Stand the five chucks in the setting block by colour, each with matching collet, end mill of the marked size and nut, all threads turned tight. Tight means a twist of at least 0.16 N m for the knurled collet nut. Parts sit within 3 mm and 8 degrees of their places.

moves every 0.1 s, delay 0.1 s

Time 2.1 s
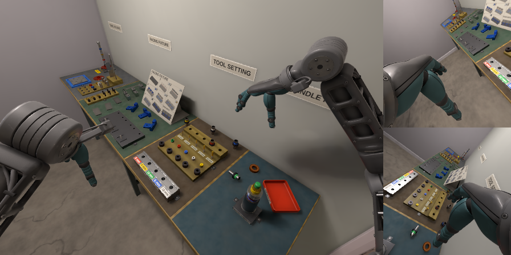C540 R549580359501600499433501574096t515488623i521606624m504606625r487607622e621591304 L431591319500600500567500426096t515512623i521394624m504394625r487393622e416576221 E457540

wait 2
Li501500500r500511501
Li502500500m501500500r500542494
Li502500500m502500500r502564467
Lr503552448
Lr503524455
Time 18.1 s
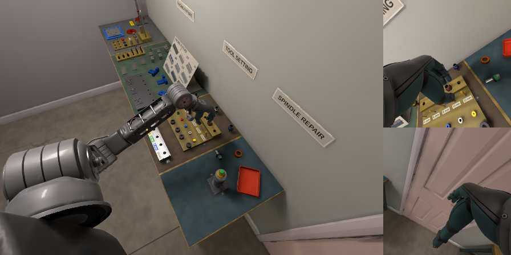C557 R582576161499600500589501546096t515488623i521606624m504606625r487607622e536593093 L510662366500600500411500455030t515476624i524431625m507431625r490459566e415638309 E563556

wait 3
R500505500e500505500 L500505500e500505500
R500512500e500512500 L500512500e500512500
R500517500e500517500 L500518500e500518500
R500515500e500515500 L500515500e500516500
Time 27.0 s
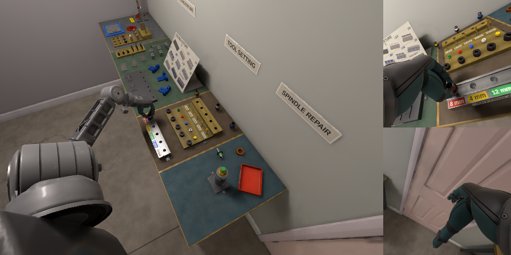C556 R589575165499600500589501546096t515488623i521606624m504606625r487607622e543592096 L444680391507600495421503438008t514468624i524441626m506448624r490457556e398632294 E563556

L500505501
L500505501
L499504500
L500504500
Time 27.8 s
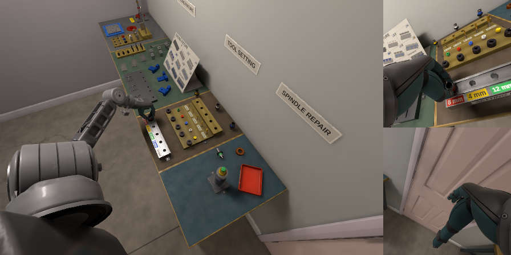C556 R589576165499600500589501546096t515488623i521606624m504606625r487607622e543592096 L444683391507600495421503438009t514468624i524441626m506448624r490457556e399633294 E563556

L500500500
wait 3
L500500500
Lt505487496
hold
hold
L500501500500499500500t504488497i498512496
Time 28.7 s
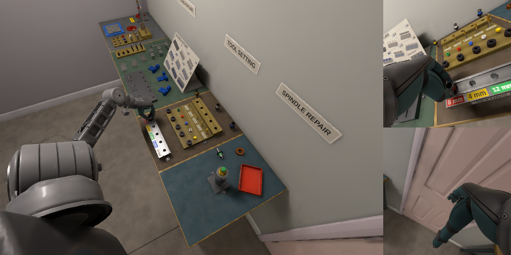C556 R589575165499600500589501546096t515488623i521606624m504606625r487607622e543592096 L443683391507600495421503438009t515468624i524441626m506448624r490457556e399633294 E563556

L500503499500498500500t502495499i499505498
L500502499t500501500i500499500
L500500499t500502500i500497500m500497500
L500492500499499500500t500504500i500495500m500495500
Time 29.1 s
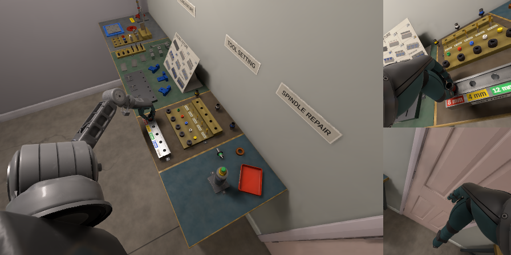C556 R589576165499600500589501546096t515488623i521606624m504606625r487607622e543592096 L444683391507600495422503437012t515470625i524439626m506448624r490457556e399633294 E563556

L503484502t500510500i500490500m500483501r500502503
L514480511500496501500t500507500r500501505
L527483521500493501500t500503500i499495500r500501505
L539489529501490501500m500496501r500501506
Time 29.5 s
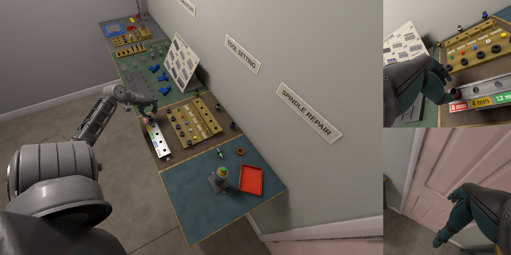C556 R589575165499600500589501546096t515488623i521606624m504606625r487607622e543592096 L449677395507600495426502433032t514477625i524430626m506432624r490458560e400632298 E563556

L544495533501488502500t501498500i500501500
L546498534501487502500r500501504
L547498535501486502500
L546498535501486501500
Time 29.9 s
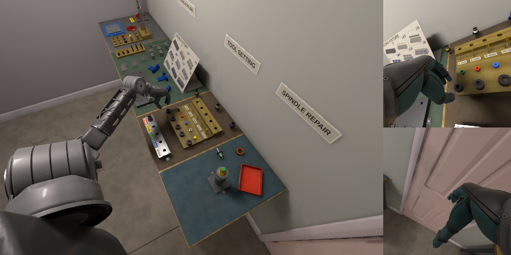C556 R589575165499600500589501546096t515488623i521606624m504606625r487607622e543592096 L466675409505600497439500421030t515476625i524431626m506431625r490459565e411633311 E563556

L547499535501486502500
L546499534501486502500
L547499535501486502500
L546503534501486501500
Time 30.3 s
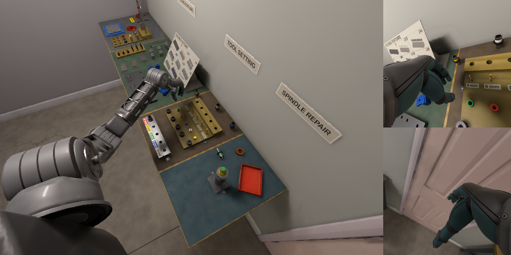C556 R589575165499600500589501546096t515488623i521606624m504606625r487607622e543592096 L485675423502600498455499411030t515476625i524431626m506431625r490459566e428631324 E563556

L546506534501487501500
L543509531501488502500
L540509529501490502500
L531508522501493501500
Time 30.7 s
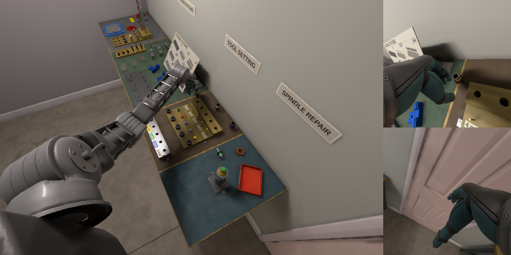C556 R589575165499600500589501546096t515488623i521606624m504606625r487607622e543592096 L502678437500600499471499404030t515475625i524431626m506431625r490459566e451624335 E563556

L522506515501496500500
L512504507500498500500
L505502502500499500500
hold
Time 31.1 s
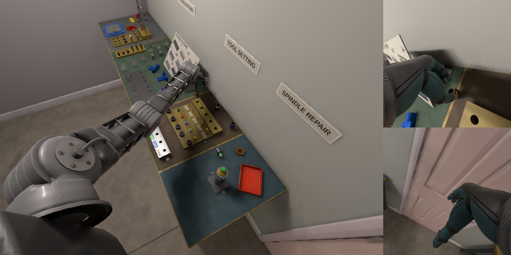C556 R589575165499600500589501546096t515488623i521606624m504606625r487607622e543592096 L508679441500600500475500403030t515475625i524431626m506431625r490459566e459618338 E563556

hold
hold
L497504497
L494510495
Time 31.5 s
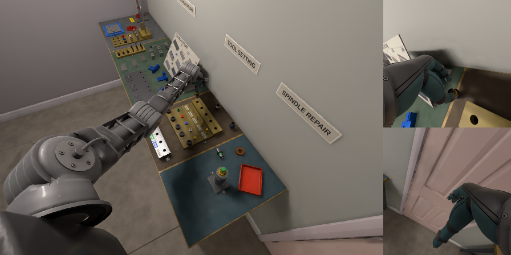C556 R589575165499600500589501546096t515488623i521606624m504606625r487607622e543592096 L507680441500600500475500403030t515475625i524431626m506431625r490459566e459619338 E563556

L495514495
L498513498t500495500i500507500m500505500
L500508500
L500505500t500495500i500507499m500505500
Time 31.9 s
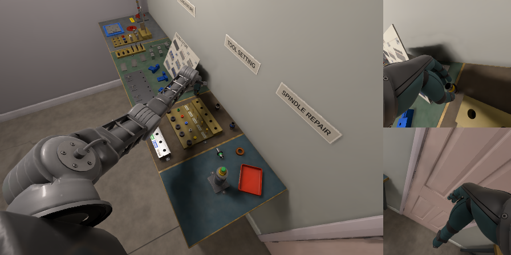C556 R589575165499600500589501546096t515488623i521606624m504606625r487607622e543592096 L506684439500600500475500403022t515472625i524436626m506434625r490459566e459620337 E563556

Lt500495500i500507499m500505500
Lt500496500i500506500m500505500
Lt499500500i499500500m500505500
Lm500503500
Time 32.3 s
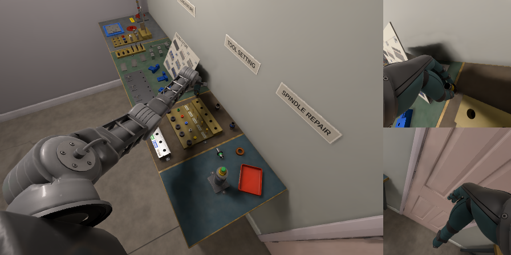C556 R589575165499600500589501546096t515488623i521606624m504606625r487607622e543592096 L506685439500600500475500403016t515470625i524440626m506439626r490459566e459620337 E563556

Lt501492498i499504499m500502499
Lt501486496i499507498m500504497r500500497
Lt501489497i500506499m500503498
L500496499t501488497i499506498m500505498
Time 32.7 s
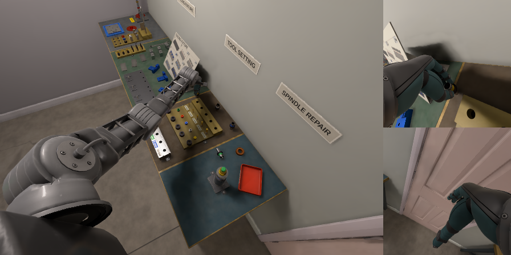C556 R589575165499600500589501546096t515488623i521606624m504606625r487607622e543592096 L506685439500600500475500403014t515469624i524441626m506438626r490459563e459620337 E563556

L499487499500501500500r500500497
L496477496500503500500m499506497
L489467491500505500500t502489497i498509497m500504498r500500497
L480468481500508500500r500499497
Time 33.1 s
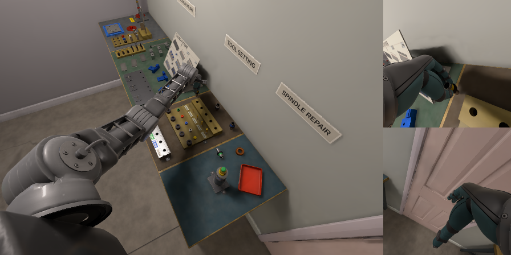C556 R589575165499600500589501546096t515488623i521606624m504606625r487607622e543592096 L505679438500600500472500404012t514467624i524440626m506442624r490459561e456621336 E563556

L471473470500510500500t503488497i498510497
L464482462500511500500t503486496r500499497
L461488459500512500500i498511496e447519472
L461493459499513500500r500499498e451515469
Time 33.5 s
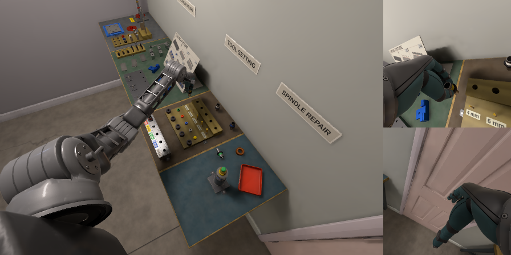C556 R589575165499600500589501546096t515488623i521606624m504606625r487607622e543592096 L492669424500600501458501409012t515467624i524440626m507442624r490458557e432631326 E563556

L461497459499513500500
L460499459499512500500
L460500458500512500500
L460500458500513500500
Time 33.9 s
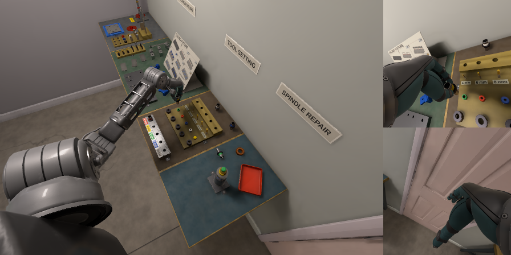C556 R589575165499600500589501546096t515488623i521606624m504606625r487607622e543592096 L476667407500600501443501418011t515467624i524440626m507442624r490457556e415634312 E563556

L460500459499513500500
L460500459499512500500
L460501459499511500500
L463504461499510500500
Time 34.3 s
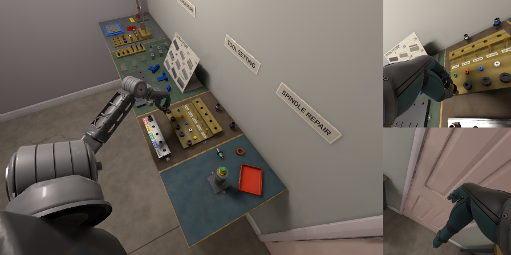C556 R589575165499600500589501546096t515488623i521606624m504606625r487607622e543592096 L461667390500600500430500429011t515467624i524440626m507442624r490457556e400634296 E563556

L468509467499508500500
L477513476500506500500
L487517486
L495513495
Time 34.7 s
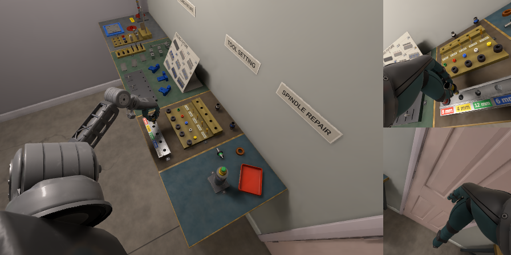C556 R589575165499600500589501546096t515488623i521606624m504606625r487607622e543592096 L451672379500600501424501435011t515467624i524440626m507442624r490457556e394632284 E563556

L499507499499500500500t504485495i498511496m500502500
hold
hold
hold
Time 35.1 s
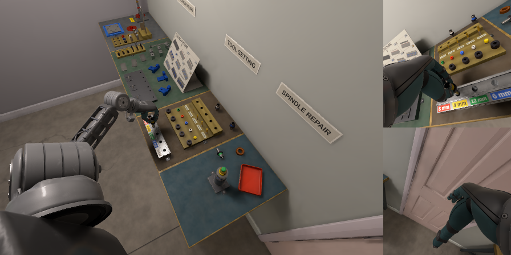C556 R589575165499600500589501546096t515488623i521606624m504606625r487607622e543592096 L450674379500600500424500435011t515467624i524440626m507441625r490457556e395632284 E563556

L500500501500499500500
L499501501500493500500
L499502501500488500500t503486496i497513496
L499503500500490500500
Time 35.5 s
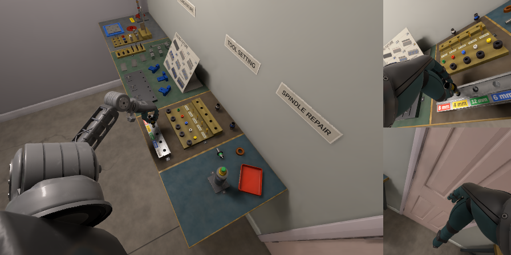C556 R589575165499600500589501546096t515488623i521606624m504606625r487607622e543592096 L450675379500600500429500429011t515467624i524440626m507441625r490457556e396633282 E563556

L500504500
L500506501
L500507500
L500506500
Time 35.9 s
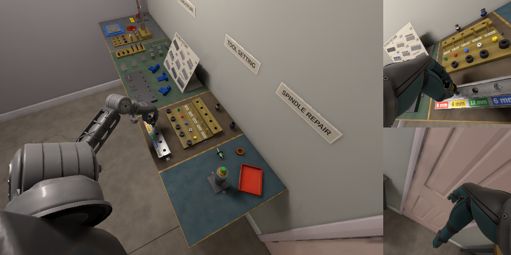C556 R589575165499600500589501546096t515488623i521606624m504606625r487607622e543592096 L450677379500600500432500427012t515467624i524440626m507442625r490457556e397634281 E563556

L499505499
L499505500
L499505499
L500506499
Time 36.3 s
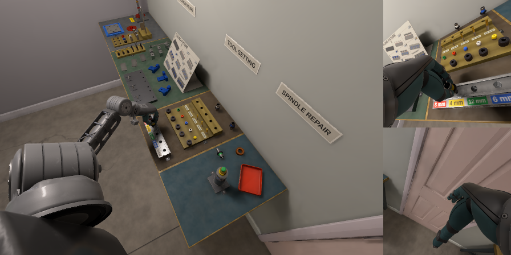C556 R589575165499600500589501546096t515488623i521606624m504606625r487607622e543592096 L450679379500600500432500427012t515467624i524440626m507442625r490457556e397635281 E563556

L500506499
L500506499
L500505499
L500505499
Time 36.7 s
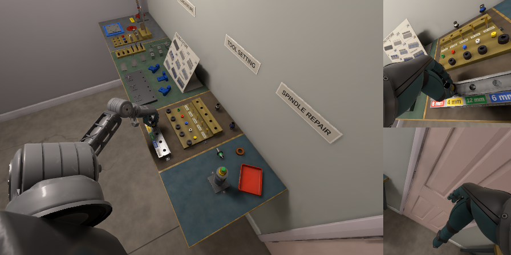C556 R589575165499600500589501546096t515488623i521606624m504606625r487607622e543592096 L450681379500600500432500427012t515467624i524440626m507442625r490457556e397635280 E563556

L500504500
L500505500i498513495m500501500
L500506499
L500499499
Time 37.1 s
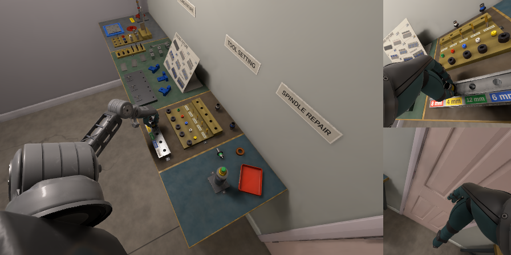C556 R589575165499600500589501546096t515488623i521606624m504606625r487607622e543592096 L450682379500600500432501427011t515469625i524442626m507443624r490457556e398635280 E563556

Li498511496m500498501
hold
hold
Lt504485495i497512495m500501500
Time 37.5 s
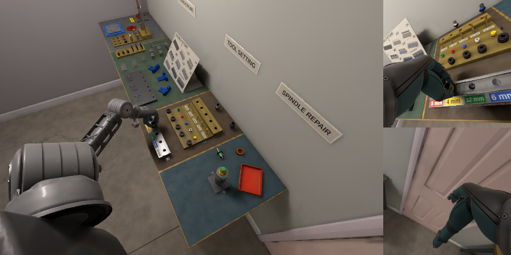C556 R589575165499600500589501546096t515488623i521606624m504606625r487607622e543592096 L450682379500600500432500427012t515468625i524441626m507441625r490457556e398635280 E563556

hold
L500499500500499500500
L500499500500496500500
L500499500500494500500
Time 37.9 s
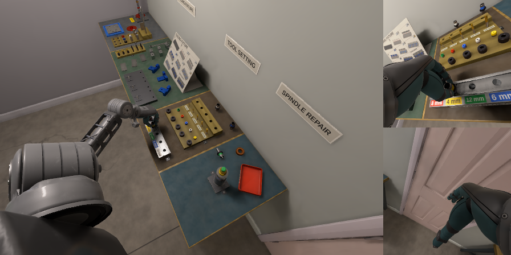C556 R589575165499600500589501546096t515488623i521606624m504606625r487607622e543592096 L450682379500600500433500425012t515467624i524441626m506441625r490457556e398635279 E563556

L500501500
L500503500
L500505499
L500500500
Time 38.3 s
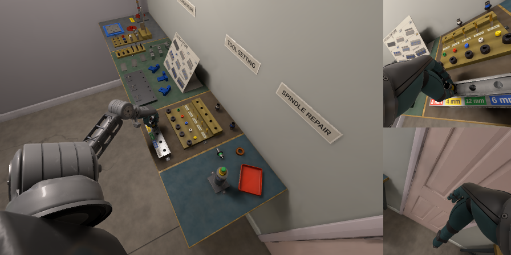C556 R589575165499600500589501546096t515488623i521606624m504606625r487607622e543592096 L450682379500600500436500423012t515468625i523441626m506442624r490457556e399636279 E563556

L500499499
hold
hold
L500500500
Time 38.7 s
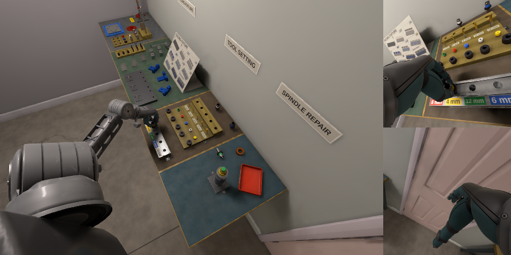C556 R589575165499600500589501546096t515488623i521606624m504606625r487607622e543592096 L450682379500600500436500423012t515468624i523441626m506442625r490457556e399636279 E563556

hold
hold
L500499499500504500500
L500498499500508500500
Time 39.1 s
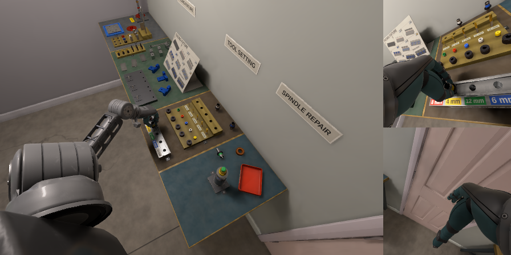C556 R589575165499600500589501546096t515488623i521606624m504606625r487607622e543592096 L450682379500600500435500424012t515468624i523441626m506442625r490457556e398636279 E563556

L500500500
L500503500500503500500
L500505500
L500506500
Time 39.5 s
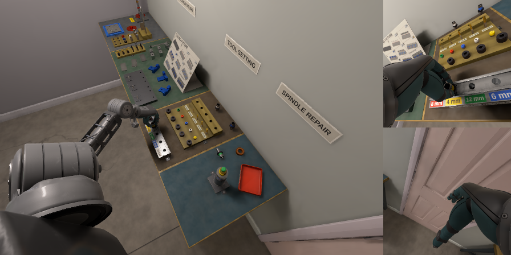C556 R589575165499600500589501546096t515488623i521606624m504606625r487607622e543592096 L450683379500600500430500428012t515468624i523441626m506442625r490457556e397635280 E563556

L500504500
L500500500
hold
hold
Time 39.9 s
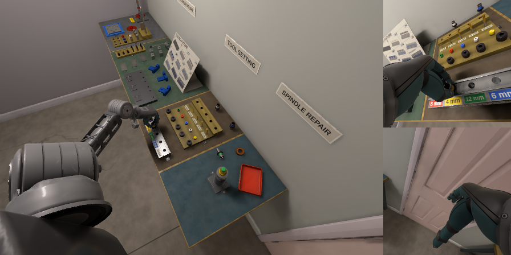C556 R589575165499600500589501546096t515488623i521606624m504606625r487607622e543592096 L450683379500600500430500428012t515468624i523441626m506442625r490457556e397635280 E563556

L500500500
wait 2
L500500499500499500500t503486496i498511496m500499501
L500500499500498500500t501494498i499505498
L500500500500498500500t500501500i500499500m500499500
L500497500t500503500i500498500m500497500
